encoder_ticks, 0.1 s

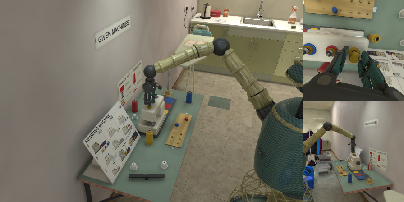R joints 145 33 12 82 -37 -68 -139, 812 -467 1010, 0 0 -100, 57 82 0, 38. Torso joints 509. Base. Camera 921 979 1933, -7 -84 -54, -100 7 2
3692,2420,2189,2983,1631,1277,470,38,509,0,0,2048

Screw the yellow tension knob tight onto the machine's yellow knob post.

3691,2421,2190,2982,1630,1276,462,38,509,0,0,2048
